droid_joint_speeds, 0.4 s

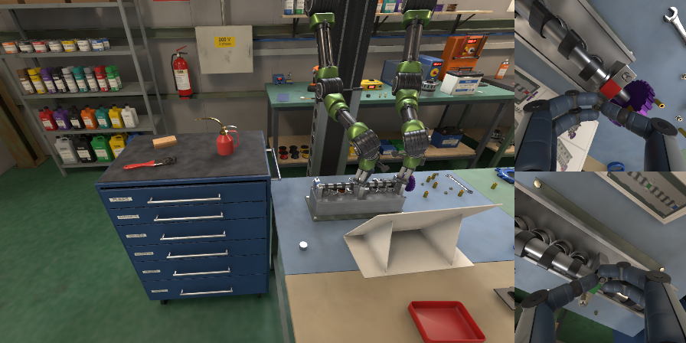R joints -10 21 57 34 -97 60, 533 -79 155, 1 -1 -100, 62 -79 1, 1, tips 0 -10 128, 12 6 129, -12 10 130. L joints -19 26 50 -22 -109 -34, 533 108 155, 1 -1 -100, -62 78 -1, 2, tips 0 9 128, 12 -11 130, -12 -8 130. Torso joints 841. Base. Camera 1364 -581 802, -83 4 -56, 6 100 -2

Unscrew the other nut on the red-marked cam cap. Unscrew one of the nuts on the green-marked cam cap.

[-0.09, 0.20, -0.35, -0.47, -0.25, -0.90, 1.00, 0.000, 0.000, 0.000, 0.000, 0.000, 0.000, 0.000, 0.000, 0.000, 0.11, 0.10, -0.17, 0.60, -0.08, 0.94, 1.00, 0.000, 0.000, 0.000, 0.000, 0.000, 0.000, 0.000, 0.000, 0.000, 0.000, 0.000, 0.000, 0.000]
